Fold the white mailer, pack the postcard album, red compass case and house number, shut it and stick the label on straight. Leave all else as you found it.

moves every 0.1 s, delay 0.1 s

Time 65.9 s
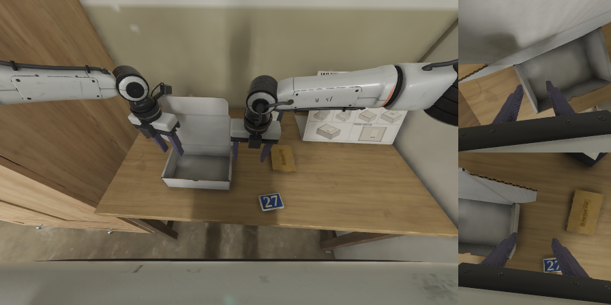C553 R520612329500599511600500493093e586528299 L447611337506600505594496465055e390521286 E500553

R555501506507501499525e543493475 L480495504500519501500
R553504514507501499500e536499476 L480495504500519501500
R547508525507501499500 L479496503500519502500
R542511534507501499500 L479496504500519502500
R538513539506501498500 L479497504499518501500
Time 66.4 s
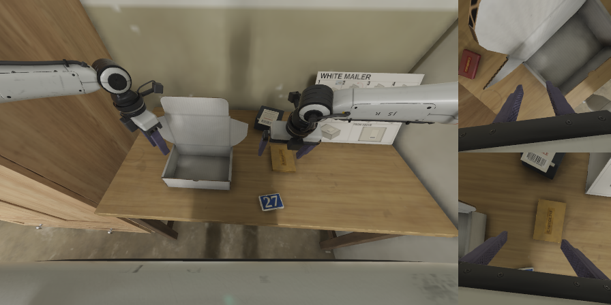C553 R548614337501597524600501491128e609527286 L436609339505600503576499435055e386522282 E500553

R533513539506501498500 L479496503499518501500
R520508525 L479496503500519502500e495498494
R507503508502500500500 L479495504501519502500e496497495
L479495504500519501500e496498495
L479496503500518501500
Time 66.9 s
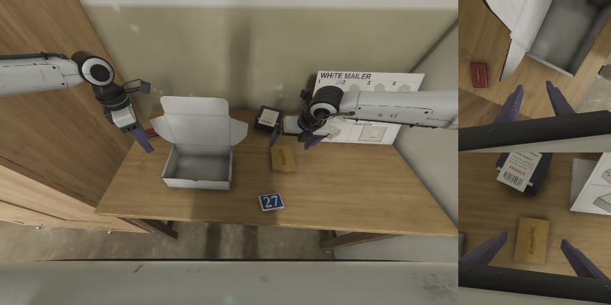C553 R559618349503595531600500491128e612530284 L425606341503600501548500412055e383521279 E500553

L480496503500518502500
L480495504500519502500
L479495504500519501500
L479496504500519501500
L479496504500519501500
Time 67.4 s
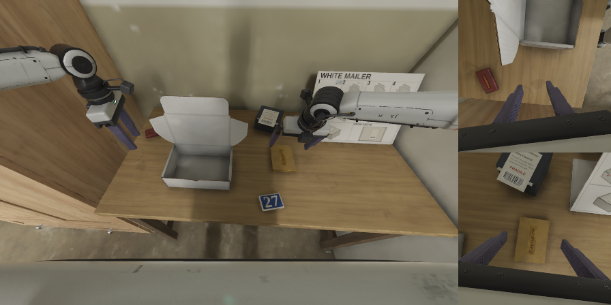C553 R559618349503595531600500491128e612530283 L413603343502600500515500401055e380522276 E500553

L481496503500517502500
L488497502500510501500
hold
hold
L500501500500500501500
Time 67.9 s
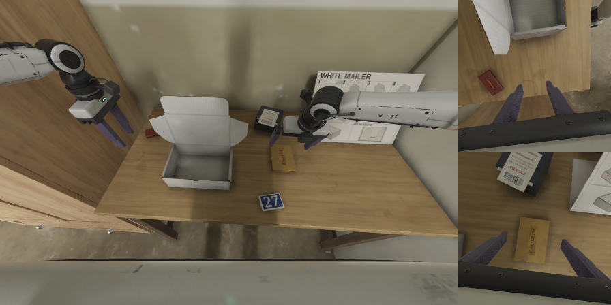C553 R559618349503595531600500491128e612530283 L407602344500600500495500400055e379522275 E500553

hold
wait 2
L500499500
hold
R499499500 L501499500
hold
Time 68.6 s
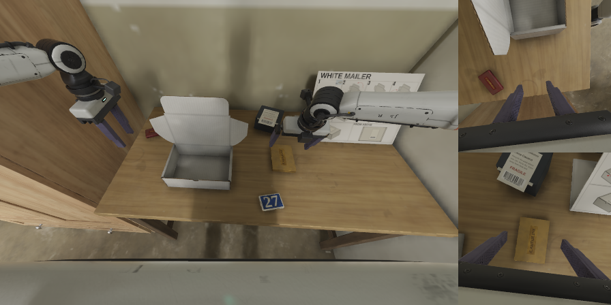C553 R559618349503595531600500491128e612530283 L407602344500600500495500400055e379522275 E500553

R500500500 L500500500
hold
R500512499
R499534499
R498546499
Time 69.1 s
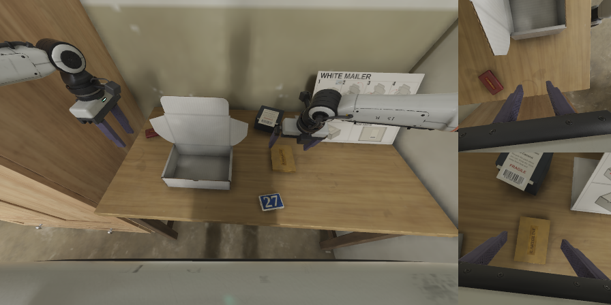C553 R559622349503595531600500491128e612531284 L407602344500600500495500400055e379522275 E500553

R499543500
R500529500
R500513499e496503503
hold
R499499500
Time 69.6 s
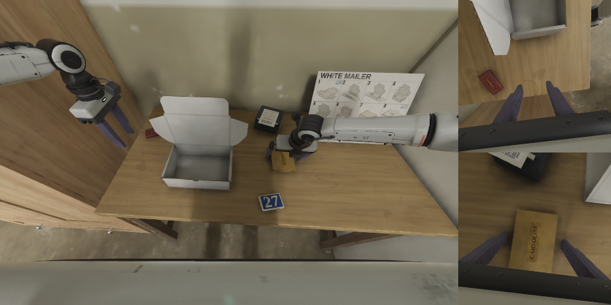C553 R559638349503595531600500491128e609539286 L407602344500600500495500400055e379522275 E500553

R500500500500500500460
R500500500500500500460
R500500500500500500460
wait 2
R500500500500500500473
hold
